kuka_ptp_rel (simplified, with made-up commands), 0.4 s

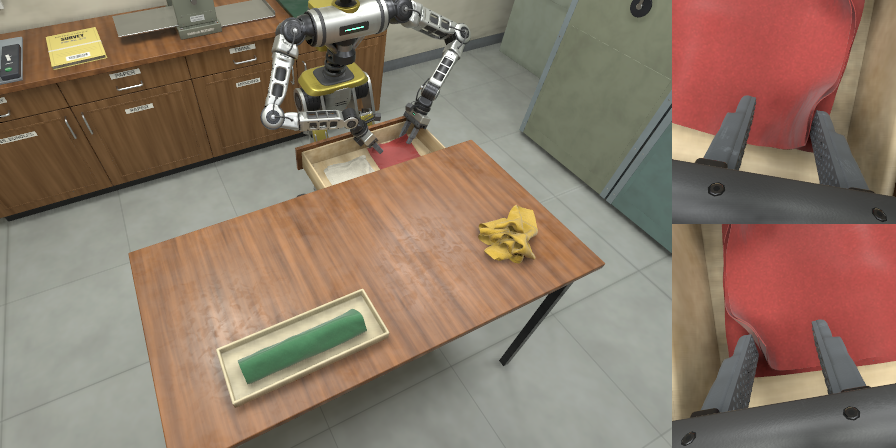R joints 32 33 -79 111 -138 50 -18, 292 30 723, 9 59 -81, 99 0 10, 45. L joints 25 65 -69 120 -118 44 -43, 292 170 725, 9 -47 -88, -99 0 -10, 45. Torso joints 392. Base. Camera 1453 -721 1845, -58 28 -76, 43 90 1

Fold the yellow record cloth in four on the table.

R: PTP_REL {A1 2.12, A2 0.75, A3 -0.44, A4 3.69, A5 0.85, A6 2.74, A7 2.88}
R: GRIP(44.2)
L: PTP_REL {A1 0.93, A2 2.33, A3 0.94, A4 3.76, A5 1.64, A6 1.75, A7 1.33}
L: GRIP(44.5)
